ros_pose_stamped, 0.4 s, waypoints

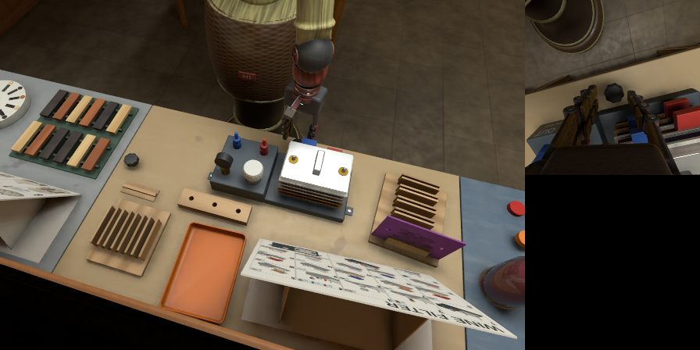R 422 211 65, 0 1 -100, 26 97 1, 52. Base. Camera 983 227 785, -49 -10 -87, -23 97 2
pose: {position: {x: 0.4222, y: 0.2113, z: 0.0647}, orientation: {x: 0.131, y: 0.991, z: 0.004, w: 0.001}}
gripper: {position: 0.0523}
base: {forward: 0.0000, left: 0.0000, turn_left: 0.000}

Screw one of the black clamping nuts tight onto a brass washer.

pose: {position: {x: 0.4276, y: 0.2145, z: 0.0345}, orientation: {x: 0.132, y: 0.991, z: 0.004, w: 0.001}}
base: {forward: 0.0001, left: 0.0000, turn_left: 0.000}
